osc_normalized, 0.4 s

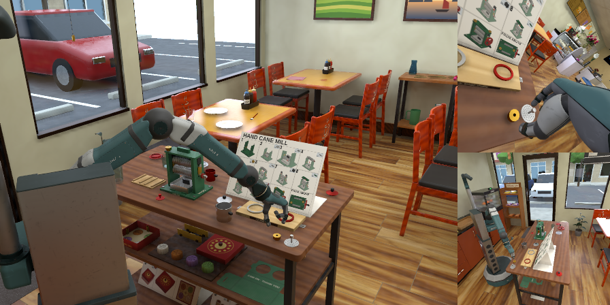R -20 -680 84, -1 0 -100, -13 -99 0, 26, tips 15 18 124, 15 75 125, 6 43 74. Base. Camera -1182 -8 878, 86 -36 -36, -40 -92 -2

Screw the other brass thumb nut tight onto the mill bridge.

[0.050, -0.053, -0.228, 0.000, 0.000, 0.000, 0.45, 0.000, 0.000, 0.000, 0.000, 0.000, 0.000, 0.000, 0.000, 0.000, 0.000, 0.000, 0.000]
